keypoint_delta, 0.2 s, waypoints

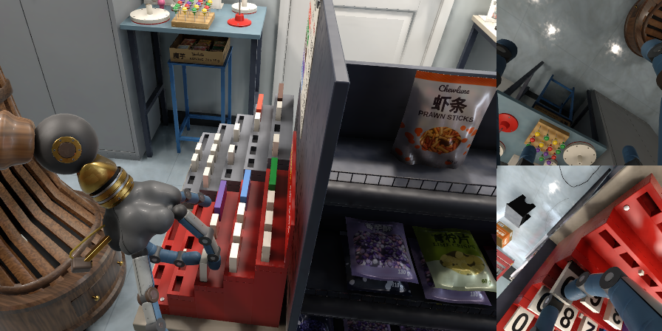R -72 541 410, 58 81 -6, 11 0 99, 195, tips 0 -142 158, -12 1 159, 0 140 160, -32 0 185. L -193 260 1461, 0 100 0, -29 0 -96, 195, tips 0 110 179, 110 0 179, 0 -110 179, -110 0 179. Camera 665, 2 62 78, 100 -4 0

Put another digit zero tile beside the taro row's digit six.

R500508501500499499501500499t500500500i504498502m500499499r504499498 L500501501
